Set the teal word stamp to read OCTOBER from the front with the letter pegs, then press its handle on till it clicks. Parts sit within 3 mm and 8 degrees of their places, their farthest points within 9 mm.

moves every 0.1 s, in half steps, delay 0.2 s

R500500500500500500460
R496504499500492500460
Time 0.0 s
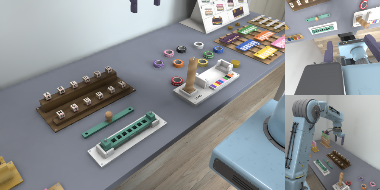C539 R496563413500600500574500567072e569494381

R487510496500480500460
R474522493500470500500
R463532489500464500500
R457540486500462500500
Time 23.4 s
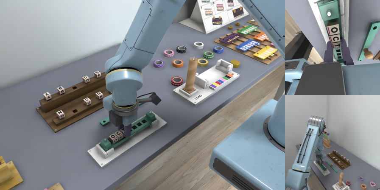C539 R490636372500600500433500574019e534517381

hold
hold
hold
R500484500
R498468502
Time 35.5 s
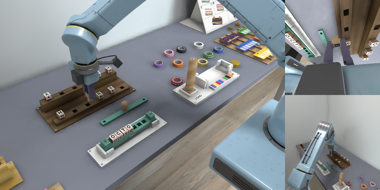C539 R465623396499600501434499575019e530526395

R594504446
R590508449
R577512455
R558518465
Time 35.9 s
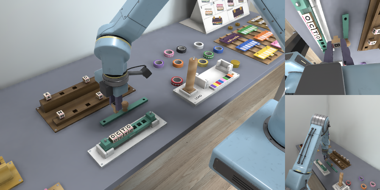C539 R486624384500600501434499575019e540513389

R537524479
R515526493
R504522499
R500510500
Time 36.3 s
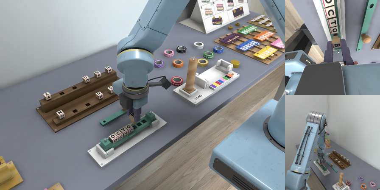C539 R497628378500600500433500575019e543509384

hold
hold
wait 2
R498502500
R498504500
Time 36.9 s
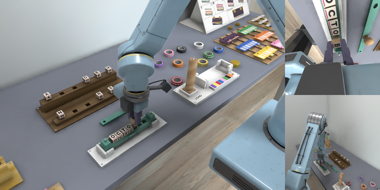C539 R498630378500600500433500575019e542511384

R498506500
R498510500
R500512500
R500512500
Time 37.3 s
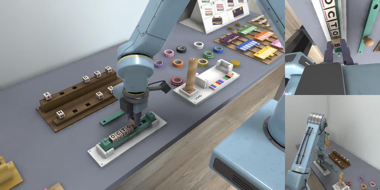C539 R497631378500600500433500575019e541511384

R500512500
R500512500
R500510500
R500510500
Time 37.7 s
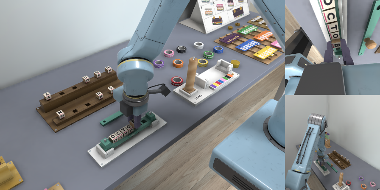C539 R497634378500600500433500575019e539513384

R500510500
R500508500
hold
hold
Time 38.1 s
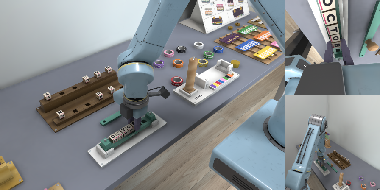C539 R497636378500600500433500575019e538514384

R500500500500500500510
hold
hold
hold
hold
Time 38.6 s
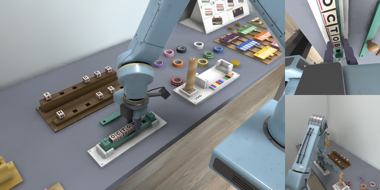C539 R497636378500600500433500575029e538514384

hold
R500484500
R498466502
R490450520
R475446541
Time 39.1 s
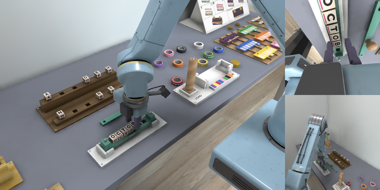C539 R497634378500600500433500575029e539514384

R464458566
R454474580
R450490589
R448498591
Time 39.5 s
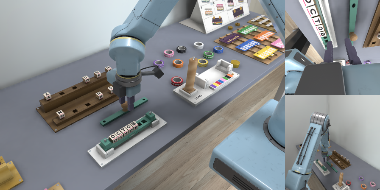C539 R491624389500600500433500575029e544510389

R450502589
R449500587
R448500589
R448502591
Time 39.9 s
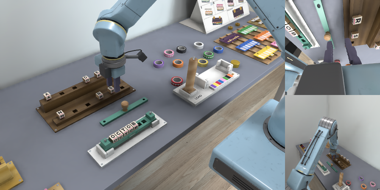C539 R479623408500600500433500575029e541517400

R450504589
R452504582
R462508566
R474510546
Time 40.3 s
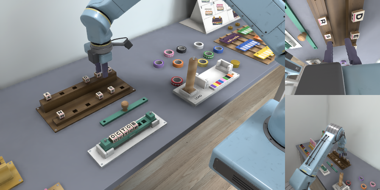C539 R467623430500600500434500575029e534531412

R484510525
R496510509
R500506500
hold
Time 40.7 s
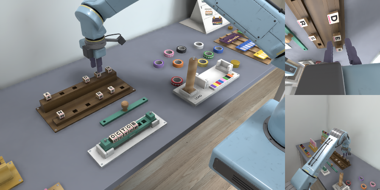C539 R463626437500600500434500575029e532537415

hold
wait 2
R500510500
R500520500
R498524500
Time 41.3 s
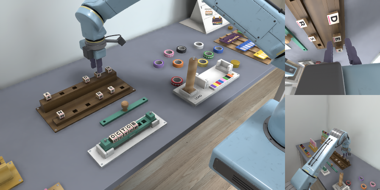C539 R463626437500600500434500575029e532537415

R498520500
R498516502
R498510502500500500471
R498502502
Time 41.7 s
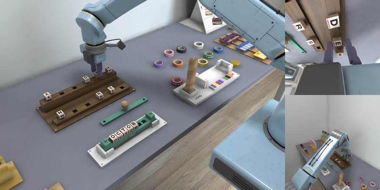C539 R463630437500600500434500575029e531539416

hold
R500498500
hold
hold
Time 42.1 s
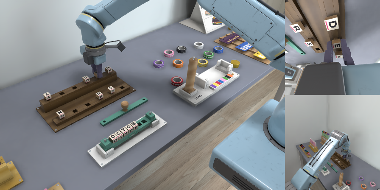C539 R462631437500600500434500575020e530540416

hold
hold
R500480500
R504462497
R514464479
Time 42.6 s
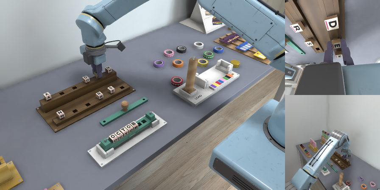C539 R462631437500600500434500575019e530540416

R527478458
R541486437
R553490423
R556494416
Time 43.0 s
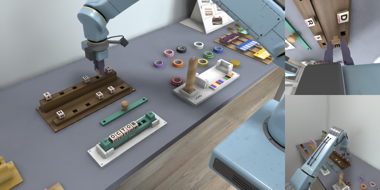C539 R467624431500600500434500575019e534533413

R557498414
R557500414
R557500416
R557500416
